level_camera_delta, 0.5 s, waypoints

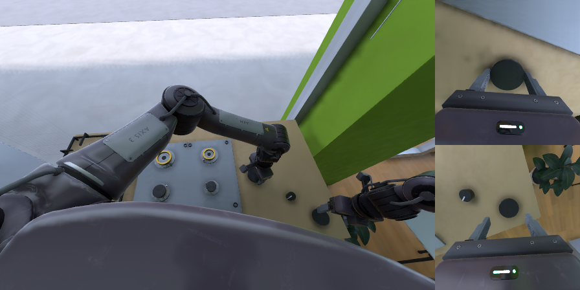R 410 578 73, 0 100 1, 97 0 -25, 78. L 174 658 248, 0 100 0, -31 0 95, 75. Base. Head 10 58. Camera 1533, 0 85 53, 100 0 0

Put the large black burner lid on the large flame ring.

R505538497500499500500 L461465507500501500495 B500500500 E500500
